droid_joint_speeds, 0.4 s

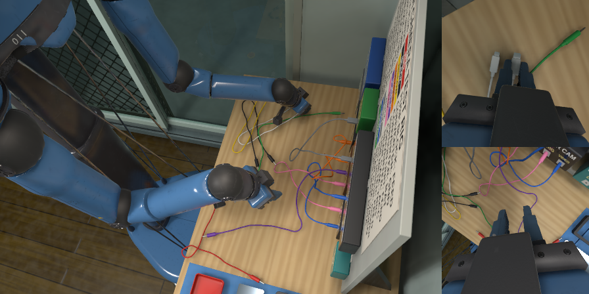R joints -16 3 119 14 -96 -25, 485 -44 245, 33 35 -88, 72 -70 0, 28. L joints 12 3 77 -21 -60 48, 498 374 18, 28 37 -89, 80 -60 0, 15. Torso joints 801. Base. Camera 599 -380 1156, -27 41 -87, 95 28 -16

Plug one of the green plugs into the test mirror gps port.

[0.00, 0.00, 0.00, 0.00, 0.00, 0.00, 0.71, -0.01, -0.04, 0.19, 0.03, -0.13, -0.06, 1.00, 0.000, 0.000, 0.000, 0.000]
